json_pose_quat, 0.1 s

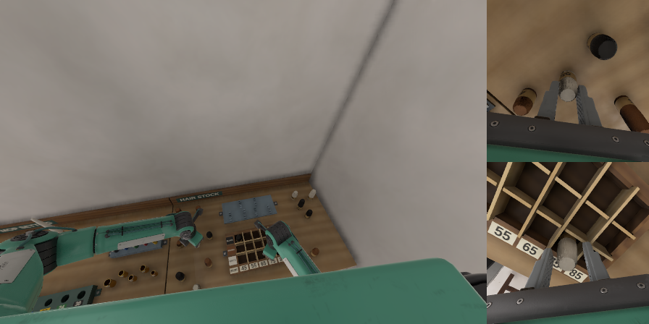R 332 -157 62, 0 0 -100, 77 -64 0, 42. L 412 192 51, 0 0 -100, -64 -77 0, 25. Base. Head -6 47. Camera 133 -8 881, 68 -8 -73, -11 -99 0
{"right": {"position": [0.332, -0.157, 0.062], "rotation": [0.000, 0.905, 0.425, 0.000], "gripper": 0.042}, "left": {"position": [0.412, 0.192, 0.051], "rotation": [0.000, -0.940, 0.341, 0.000], "gripper": 0.025}, "base": [0.000, 0.000, 0.000], "head": [-0.111, 0.820]}

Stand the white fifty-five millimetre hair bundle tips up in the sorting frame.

{"right": {"position": [0.332, -0.157, 0.067]}, "left": {"position": [0.412, 0.191, 0.054], "gripper": 0.000}}
